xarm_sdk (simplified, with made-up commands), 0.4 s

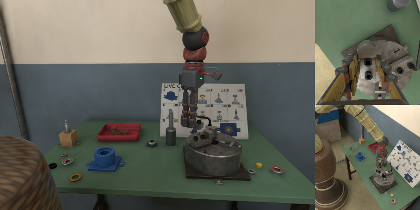R 568 -344 928, 1 1 -100, 95 -31 0, 31. Base. Camera -81 -373 1168, 93 22 -28, 23 -97 -1
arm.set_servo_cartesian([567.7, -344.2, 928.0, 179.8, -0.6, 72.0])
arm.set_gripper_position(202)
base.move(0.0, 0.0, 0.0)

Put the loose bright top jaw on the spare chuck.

arm.set_servo_cartesian([564.8, -446.3, 937.9, 179.7, 0.0, 68.7])
arm.set_gripper_position(126)
